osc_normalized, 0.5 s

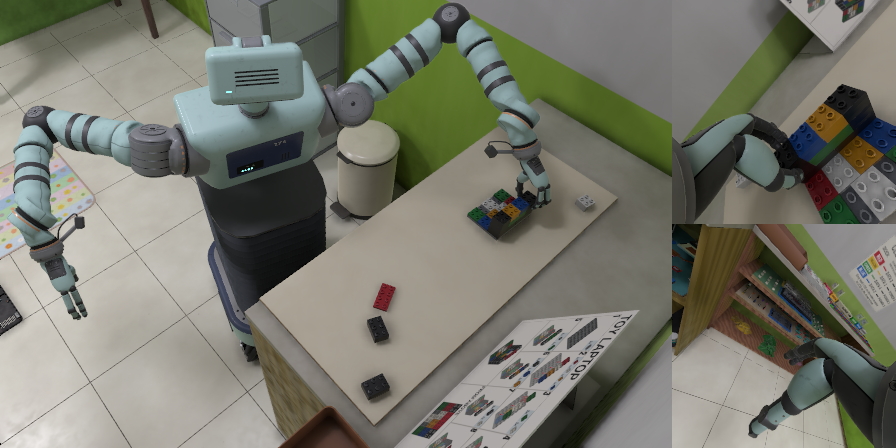R 264 -498 823, 0 0 -100, 100 0 0, 81, tips 13 -10 103, 18 89 104, 3 90 105. L 474 543 885, 3 -1 -100, -97 -26 -2, 30, tips 12 -18 104, 19 -61 105, 5 -60 105. Base. Camera 1049 -215 1892, -55 24 -80, 40 91 0

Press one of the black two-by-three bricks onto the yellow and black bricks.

[-0.001, -0.001, 0.002, 0.000, 0.000, 0.000, -1.00, 0.000, 0.000, 0.000, 0.000, 0.000, 0.000, 0.000, 0.000, 0.000, -0.001, 0.001, 0.010, 0.000, 0.000, 0.000, 0.04, 0.006, 0.032, 0.006, 0.006, -0.025, 0.000, 0.003, -0.028, 0.003, 0.000, 0.000, 0.000]
